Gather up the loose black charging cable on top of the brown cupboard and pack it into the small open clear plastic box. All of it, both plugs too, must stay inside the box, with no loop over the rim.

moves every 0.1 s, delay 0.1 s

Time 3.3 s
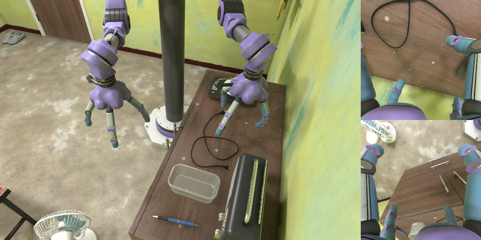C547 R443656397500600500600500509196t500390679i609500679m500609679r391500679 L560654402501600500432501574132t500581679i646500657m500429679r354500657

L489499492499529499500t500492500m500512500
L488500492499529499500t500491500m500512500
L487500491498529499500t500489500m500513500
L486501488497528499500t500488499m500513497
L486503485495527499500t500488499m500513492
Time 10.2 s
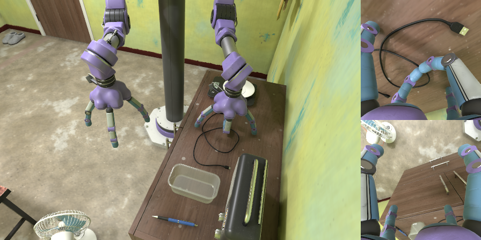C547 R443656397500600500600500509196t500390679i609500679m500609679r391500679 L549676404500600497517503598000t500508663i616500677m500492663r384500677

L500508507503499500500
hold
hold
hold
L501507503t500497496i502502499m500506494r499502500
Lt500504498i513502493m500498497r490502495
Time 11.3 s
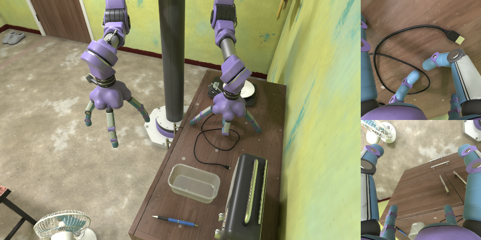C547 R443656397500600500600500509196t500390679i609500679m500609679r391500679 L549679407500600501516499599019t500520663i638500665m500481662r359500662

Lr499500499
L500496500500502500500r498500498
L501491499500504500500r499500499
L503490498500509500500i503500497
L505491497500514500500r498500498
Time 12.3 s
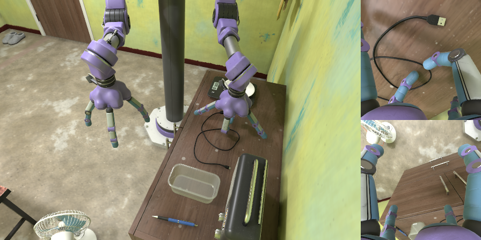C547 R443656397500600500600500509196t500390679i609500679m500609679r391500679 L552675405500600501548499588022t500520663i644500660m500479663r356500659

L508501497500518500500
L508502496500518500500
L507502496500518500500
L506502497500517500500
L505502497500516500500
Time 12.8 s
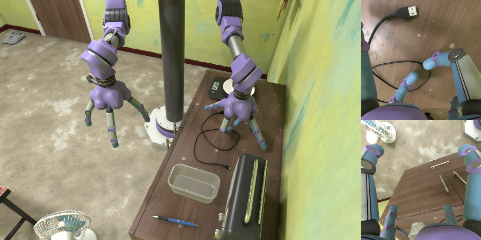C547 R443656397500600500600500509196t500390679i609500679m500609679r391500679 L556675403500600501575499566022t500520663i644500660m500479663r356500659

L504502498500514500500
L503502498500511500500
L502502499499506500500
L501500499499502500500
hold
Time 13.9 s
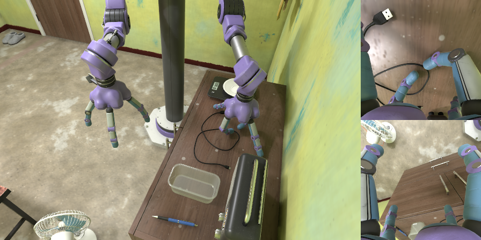C547 R443656397500600500600500509196t500390679i609500679m500609679r391500679 L559677402500600501588500548022t500520663i644500660m500479663r356500659

L501503498
L501505499
L500505500
L500505500
L500505500
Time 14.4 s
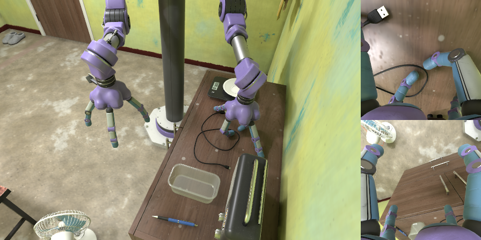C547 R443656397500600500600500509196t500390679i609500679m500609679r391500679 L560679401500600501587500549022t500520663i644500660m500479663r356500659

L500500500
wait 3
Lt500501500
hold
Lt500498500i502500498m500502500r498500498
Lt500495500m500505500
L500501500
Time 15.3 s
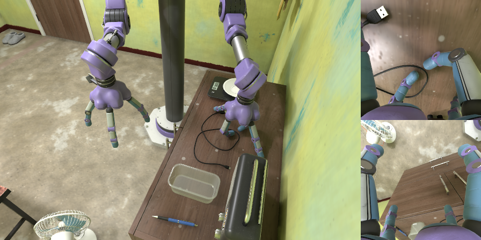C547 R443656397500600500600500509196t500390679i609500679m500609679r391500679 L560680401500600501587500549021t500521663i644500660m500480663r356500660

Lt500495500m500505500
L500502500t500495500m500505500
hold
Lt500496501m500504501
Lt500496501m500504501
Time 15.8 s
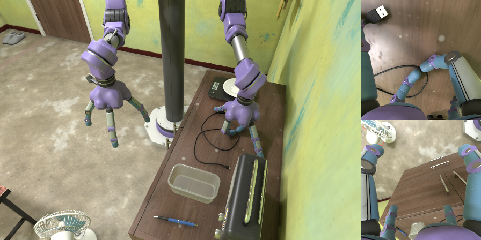C547 R443656397500600500600500509196t500390679i609500679m500609679r391500679 L560680401500600501587500549005t500512662i643500661m500487662r357500660

Lt500496501m500504501
Lt500496500m500505500
Lt500495500m500505501
L500502501t500497500m500504501
L500502501t500497498i502500498m500504497r498500498
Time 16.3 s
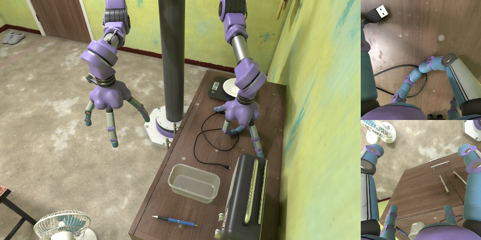C547 R443656397500600500600500509196t500390679i609500679m500609679r391500679 L560679401500600500587500549000t500508664i643500661m500491664r357500660

Lt500494495i498500501m500508494r502500502
L500502501i495500504r506500504
Li494500504r507500505
Li496500503r506500504
Lr503500502
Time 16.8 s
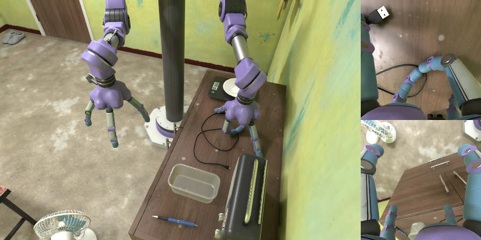C547 R443656397500600500600500509196t500390679i609500679m500609679r391500679 L560679401500600500587500549000t500508664i636500666m500491664r364500666

Li498500501
Lr501500501
L500502501
L500502501
hold
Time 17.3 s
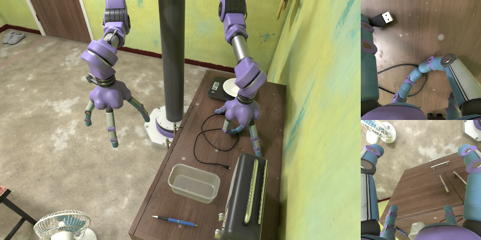C547 R443656397500600500600500509196t500390679i609500679m500609679r391500679 L560678401500600500587500549000t500508664i632500669m500491665r366500668

hold
Ri501500500r499500500
Ri508500497r492500497 Li501500499
Ri521500490r479500490
Ri524500487r476500487
Ri522500486r478500486
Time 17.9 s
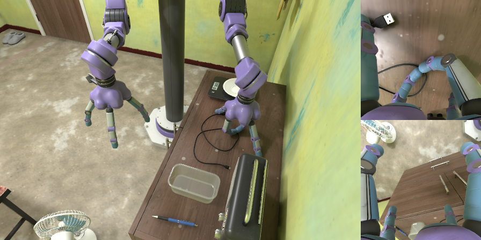C547 R443656397500600500600500509196t500390679i618500676m500609679r382500676 L560678401500600501587500549000t500508664i631500670m500491665r366500667

Ri516500489r484500489
Ri511500492r489500492
Ri507500494r493500494
Ri504500497r496500497
Rt500508500m500492500 L500502501t500493495m500510493
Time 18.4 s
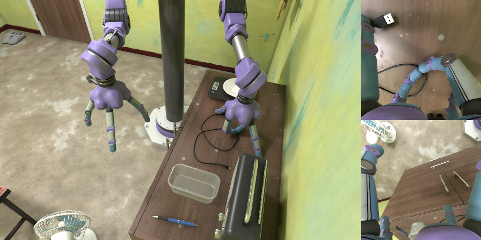C547 R443656397500600500600500509196t500390679i643500660m500609679r357500660 L560678401500600501587500549000t500508664i631500670m500491665r366500667

Rt500512500m500488500 L500501501t500491492m500514489
Rt500511500m500489500 L500499500t500490492i501500500r503500502
Rt500508500m500490500 L500494499500500499500i500501500r504500503
Rt500506500m500489500 L500487499500501498500m500514489
Rt500505500m500489500 L500480500501501499500i499500500r503500502
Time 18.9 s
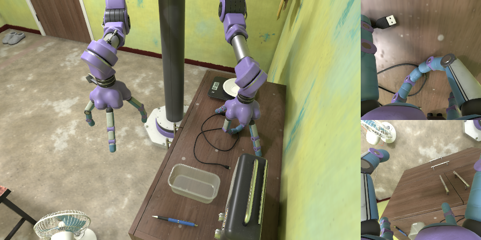C547 R443656397500600500600500509173t500404679i646500658m500596679r354500658 L560677401500600501587499549000t500507664i630500671m500492664r368500669

Rt500506500m500489500 L500475500502500499500i497499502
Rt500507500m500489500 L500470500i496499503
Rt500508500m500489500 L499465500i495500503
Rt500508500m500489500 L500459501501500501500i499500500r501500500
Rt500508500m500489500 L500454500i502500499
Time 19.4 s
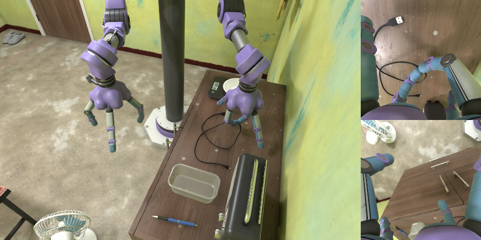C547 R443656397500600500600500509145t500414679i645500658m500579679r355500658 L559663401502600502588497548000t500507664i626500673m500492664r371500671

Rt500508500m500489500 L500448500500502501500i499500500r502500501
Rt500508500m500488500 L499444500499505501500r505500503
Rt500508500m500488500 L498441500498509500500i499500500r506500503
Rt500508500m500488500 L497440499497513499500i497500501r504500502
Rt500511500m500487500 L497440499495518497500i496500502r503500501
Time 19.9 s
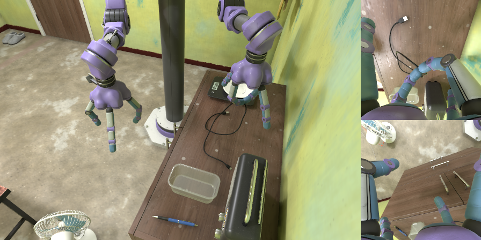C547 R443656397500600500600500509116t500427679i645500658m500562679r355500658 L559635401501600499591499542000t500507664i624500674m500492664r376500674

Rt500512500m500487500 L497443500494523495500i495500503r503500501
Rt500512500m500487500 L496449500494526494500i495500502r504500502
Rt500513500m500487500 L496454499495527493500i497500501r504500502
Rt500513499m500487499 L497458499495527492500r504500501
R502500499t500513499m500486499 L496460499494526492500i498500501
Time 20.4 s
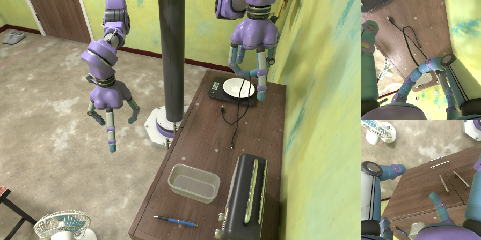C547 R443656397500600500600500509079t500444679i645500658m500543679r355500658 L558606400507599486600493501000t500507664i617500676m500492664r382500676

R508499496498502498500t500513500m500487500 L496460499493526492500r501500500
R514498492496506496500t500512500m500489500 L496459499493526491500
R520498488495510494500t500511500m500495500 L495458499493526489500
R524498485493513493500t500512500m500496500 L495457499494525488500
R527497481491517492500t500512500m500498500 L495458498496525487500
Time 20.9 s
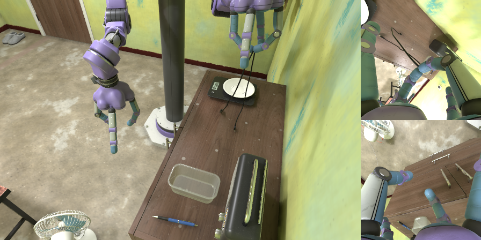C547 R449656393505600495600495501042t500464679i645500658m500526679r355500658 L556583399512594469586474456000t500507664i616500677m500492664r384500677

R529496479490520491500t500501499m500494498 L495460498498525487500
R530495478490522491500t500499500m500499500 L494466498500525487500
R530495479490522491500t500503499m500496498 L494472497501525487500
R530495480490522490500t500510497i498500502m500492496r502500502 L493480497503525487500
R530496481490522490500t500513495i494500505m500485492r506500505 L492487496505524488500
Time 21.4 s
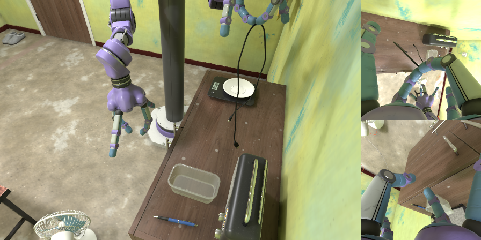C547 R464654381514596475592478468031t500472679i645500658m500522678r355500658 L553563398517590459548456424000t500507664i615500677m500492664r384500677

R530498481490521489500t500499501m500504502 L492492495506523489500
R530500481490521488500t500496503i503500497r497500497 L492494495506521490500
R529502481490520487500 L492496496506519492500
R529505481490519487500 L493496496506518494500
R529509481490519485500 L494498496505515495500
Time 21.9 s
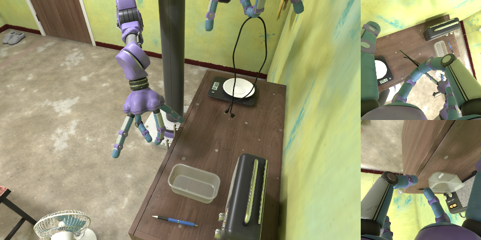C547 R480653370519586453566453441027t500476679i644500659m500522679r356500659 L548559396518591462504460408000t500507664i615500677m499492664r384500677

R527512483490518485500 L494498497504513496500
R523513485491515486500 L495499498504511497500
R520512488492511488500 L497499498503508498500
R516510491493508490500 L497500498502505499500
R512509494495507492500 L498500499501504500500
